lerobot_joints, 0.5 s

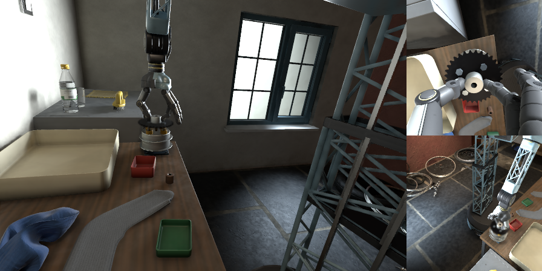R joints 49 71 -21 91 47 28 107, 356 -616 156, 0 1 -100, -89 46 0, 33, tips 0 -30 175, 30 94 176, 0 27 177, -30 95 176. Torso joints 867. Base. Camera 589 202 400, -46 -82 -35, -88 46 8
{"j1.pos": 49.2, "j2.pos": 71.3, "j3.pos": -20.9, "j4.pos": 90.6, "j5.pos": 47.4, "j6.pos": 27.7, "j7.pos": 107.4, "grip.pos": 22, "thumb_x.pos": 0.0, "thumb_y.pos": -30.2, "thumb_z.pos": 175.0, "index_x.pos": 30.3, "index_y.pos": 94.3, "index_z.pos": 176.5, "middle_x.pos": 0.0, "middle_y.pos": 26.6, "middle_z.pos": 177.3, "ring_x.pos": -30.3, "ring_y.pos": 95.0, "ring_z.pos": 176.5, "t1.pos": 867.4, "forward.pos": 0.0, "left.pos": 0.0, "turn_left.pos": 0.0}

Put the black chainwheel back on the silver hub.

{"j1.pos": 49.7, "j2.pos": 73.5, "j3.pos": -20.1, "j4.pos": 89.1, "j5.pos": 48.0, "j6.pos": 26.7, "j7.pos": 107.1, "grip.pos": 12, "thumb_x.pos": 0.0, "thumb_y.pos": -1.4, "thumb_z.pos": 163.3, "index_x.pos": 30.3, "index_y.pos": 94.4, "index_z.pos": 176.4, "middle_x.pos": 0.0, "middle_y.pos": -14.8, "middle_z.pos": 157.2, "ring_x.pos": -30.3, "ring_y.pos": 94.9, "ring_z.pos": 176.5, "t1.pos": 867.6, "forward.pos": 0.1, "left.pos": 0.0, "turn_left.pos": 0.0}
